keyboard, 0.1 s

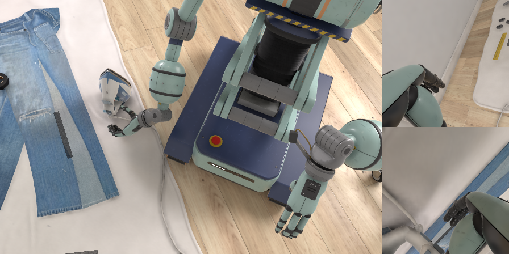R -170 1245 736, -72 28 64, -33 67 -66, 68, tips 15 5 125, 21 89 125, 4 89 126, -13 89 122. L 319 873 274, 0 100 0, 38 0 92, 96, tips 15 12 123, 21 -106 124, 4 -106 125, -13 -107 122. Camera 1347, 8 87 49, 100 -9 0

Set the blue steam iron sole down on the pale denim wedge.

R> a2 f8 w6 k1 q1 l1 x3 thumb 0 2 0 index 0 -4 1 middle 0 -2 0 ring 0 -3 0
